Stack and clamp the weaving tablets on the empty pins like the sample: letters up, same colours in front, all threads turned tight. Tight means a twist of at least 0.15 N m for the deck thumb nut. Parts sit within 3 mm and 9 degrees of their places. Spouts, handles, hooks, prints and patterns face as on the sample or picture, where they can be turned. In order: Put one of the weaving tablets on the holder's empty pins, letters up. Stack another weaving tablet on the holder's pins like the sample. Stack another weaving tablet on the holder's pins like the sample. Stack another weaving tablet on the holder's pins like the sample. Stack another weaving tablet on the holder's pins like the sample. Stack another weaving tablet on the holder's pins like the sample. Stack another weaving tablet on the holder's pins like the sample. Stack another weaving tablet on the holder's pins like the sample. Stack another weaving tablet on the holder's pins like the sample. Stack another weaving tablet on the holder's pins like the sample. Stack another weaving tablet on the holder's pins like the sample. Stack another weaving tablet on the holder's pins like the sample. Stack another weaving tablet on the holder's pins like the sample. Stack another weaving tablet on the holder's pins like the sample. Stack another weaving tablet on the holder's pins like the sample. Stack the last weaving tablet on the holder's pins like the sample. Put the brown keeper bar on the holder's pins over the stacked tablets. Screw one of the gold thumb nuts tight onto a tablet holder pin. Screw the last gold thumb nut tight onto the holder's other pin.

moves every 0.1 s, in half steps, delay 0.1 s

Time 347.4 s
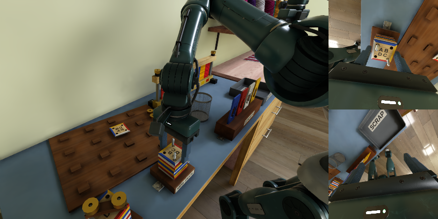C533 R629537443499600500596501529110e703500437 L508589332500600501427499568065e530496392

hold
L500482500
L500454500e524474503
L487442512500502500500
L467444530500504500500
L447462549500506500500
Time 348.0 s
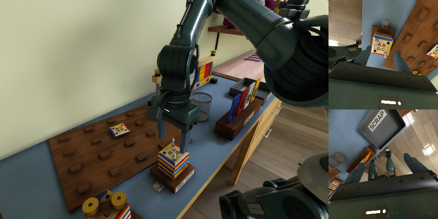C533 R629537443499600500596501529110e703500437 L506579333500600501427499569065e535492393

L432486564500508500500
L427508569500508500500
L425524569500508500500
L430534566500508500500e485528505
L432542564502508502500
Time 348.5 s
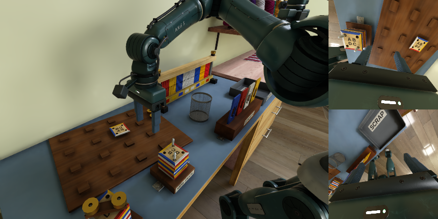C533 R629537443499600500596501529110e703500437 L487579351501600500433500574065e539497398

L433546562502508502500
L433548562502508500500
L433548562502508500500
L430548564502508502500
L438542557500506502500e469540490
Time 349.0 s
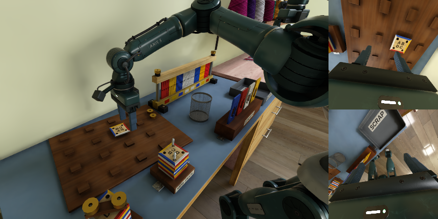C533 R629537443499600500596501529110e703500437 L469591368501600501439500579065e532508398

L451534543500506502500
L468522528
L485510513
L495502505
hold
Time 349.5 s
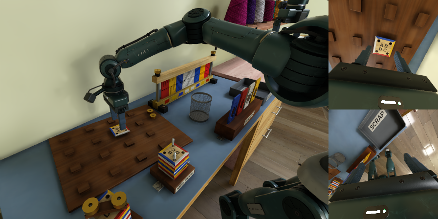C533 R629537443499600500596501529110e703500437 L459598377500600500441500581065e527516396

hold
L500514500500502500500
L500528500
L498532498500502500500
L500528500
L500518500
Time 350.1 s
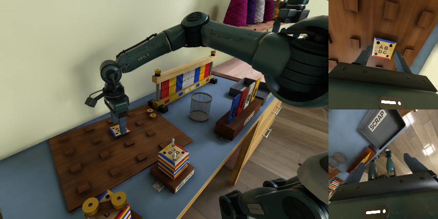C533 R629537443499600500596501529110e703500437 L459603377500600501442500582065e526519396

L500510500
hold
hold
hold
L500500500500500500488
hold
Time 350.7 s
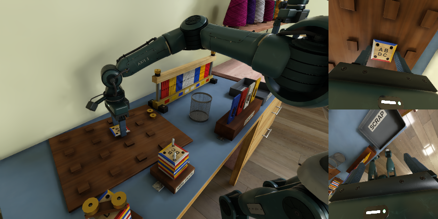C533 R629537443499600500596501529110e703500437 L459605377500600501443499582065e525521396

hold
hold
L500488498
L503464496
L516450483500498500490
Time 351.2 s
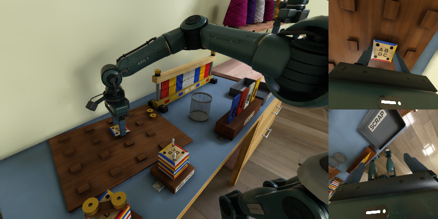C533 R629537443499600500596501529110e703500437 L459605377500600501443499582058e526520396

L533450458500494500500e516452503
L547456438500492500500e516448501
L553460429500492500500
L554462425498492500500
L556462425498492498500
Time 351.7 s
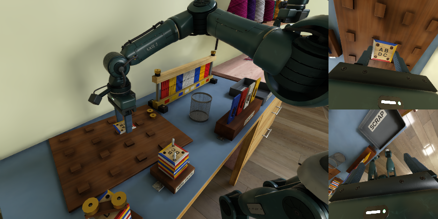C533 R629537443499600500596501529110e703500437 L468592365499600501438498579058e530508397

L556462425500492498500
L556462425500492500500e505460487
L556462425498490500500e501464484
L554462425498490498500e497468483
L556466423500492498500
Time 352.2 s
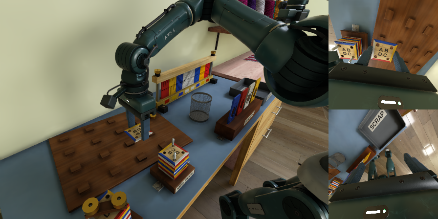C533 R629537443499600500596501529110e703500437 L484581344499600501432499573058e532498394

L558474422500492500500
L553486429498492500500
L542502445498492500500
L525508464
L511506484
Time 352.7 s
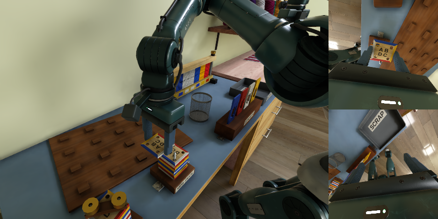C533 R629537443499600500596501529110e703500437 L498576325499600501427499568058e527493387

L503502495
hold
hold
L513502517
L528502532
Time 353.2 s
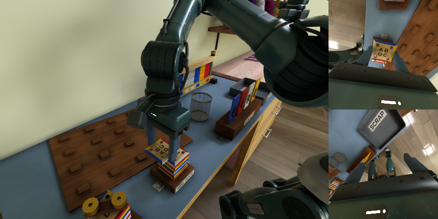C533 R629537443499600500596501529110e703500437 L500577322499600500426499567058e526493386

L537504538500502498500
L534508535e538492524
L522508525
L510508512
L503510505
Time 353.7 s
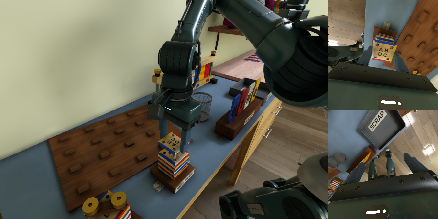C533 R629537443499600500596501529110e703500437 L507578331500600501427499568058e535492393

L502514500
L500518498
L500522500
L500526500
L500528500
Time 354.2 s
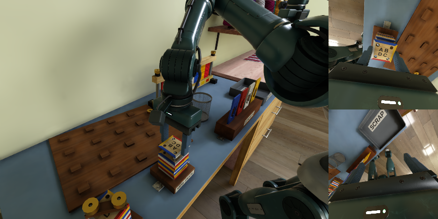C533 R629537443499600500596501529110e703500437 L508583332500600501427500568058e534493393

L500522500
L500514500
L500506500
hold
hold
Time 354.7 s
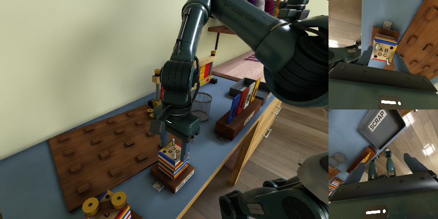C533 R629537443499600500596501529110e703500437 L508588332500600501427499568058e531496392

L500502500500500500510
L500502500500500500507
L500500500
hold
L500484500
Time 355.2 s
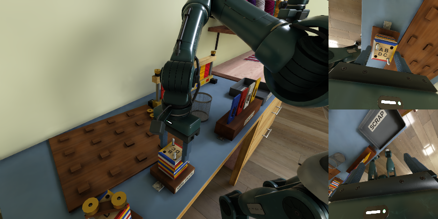C533 R629537443499600500596501529110e703500437 L508588332500600501427499568065e531496392

L500458500
L490442490500502500524
L471442470502504498500
L451454451503504496500
L437470436503506496500
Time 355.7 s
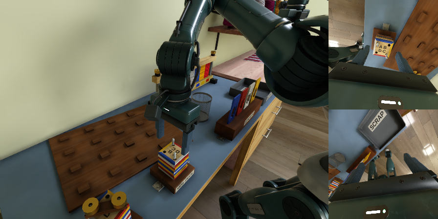C533 R629537443499600500596501529110e703500437 L505577329500600501428499569078e532492391

L432480431503508496500
L431486429503508496500e433500426
L431488429503508496500
L431492429505508497500
L431496429502508498500
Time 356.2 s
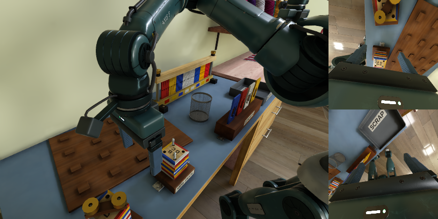C533 R629537443499600500596501529110e703500437 L487571310504600504433500574089e514492372

L430500431502506498500
L430500431503506496500
L429500429503508496500
L429504429502508498500e470534406
L430510431502508498500e475540399
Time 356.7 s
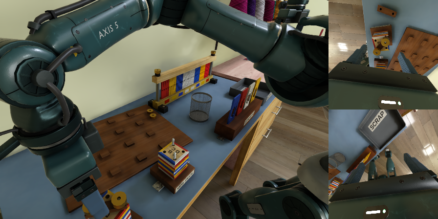C533 R629537443499600500596501529110e703500437 L467570290509599507438500579089e501500348

L442532444502506498500
L462566464502504500500
L479588484
L489596492
L493590496
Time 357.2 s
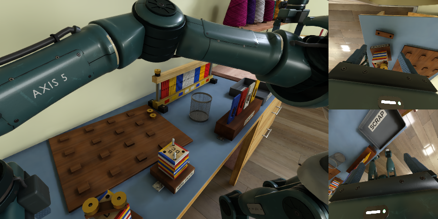C533 R629537443499600500596501529110e703500437 L455583278512599509442499582089e497512328

L495572497500500500500
L496548497
L500524500
L500508502
hold
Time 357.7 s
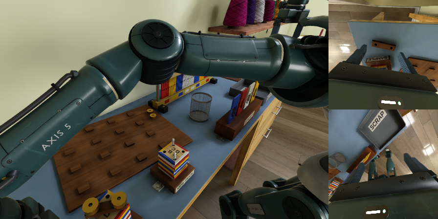C533 R629537443499600500596501529110e703500437 L454600277512599509442499582089e496519322

hold
L500516500
L500532500500502500500
L500536500
L500532502
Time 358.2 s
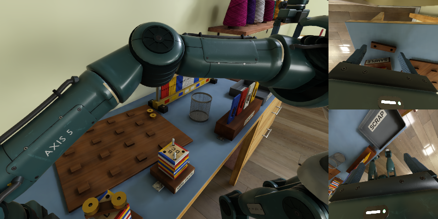C533 R629537443499600500596501529110e703500437 L454604277512599509443499582089e496521321

L500522500
L500510500
hold
L500502500
hold
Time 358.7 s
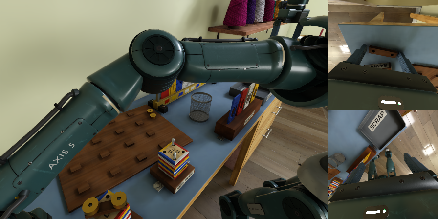C533 R629537443499600500596501529110e703500437 L454609277512599509443500582089e497522319

hold
L500500500500500500480
hold
hold
hold
L500494500
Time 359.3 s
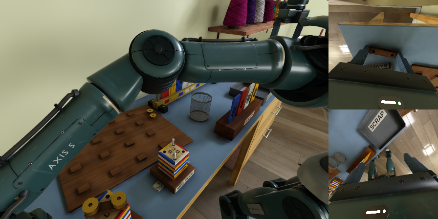C533 R629537443499600500596501529110e703500437 L454609277512599509443500582076e497523319

L500472500
L500448500500500500490
L502422502e499464526
L503404505500502500500
L505396505
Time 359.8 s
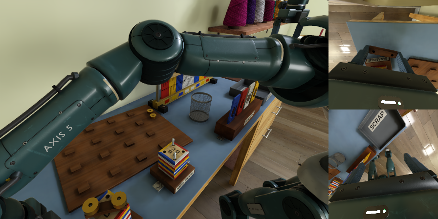C533 R629537443499600500596501529110e703500437 L454599277511599509443499582075e496518323

L509396508500502498500
L520408522500506498500
L535426538500512500500e514444564
L554454556500516500500
L569478573500522498500
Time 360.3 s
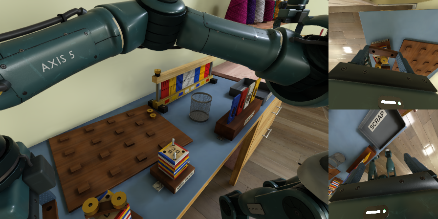C533 R629537443499600500596501529110e703500437 L458573282511599508447499585075e498505336

L576494578498524498500
L576500578500524498500e543458590
L576502580500524498500e549460583
L576502580500524498500
L576506578500524498500
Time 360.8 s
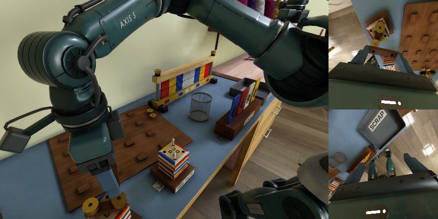C533 R629537443499600500596501529110e703500437 L478570303512599505467499594075e509492362

L576510578500524498500
L576518578500524498500
L571522573500522498500e566484560
L561522563500518498500e560486547
L547516550500514498500
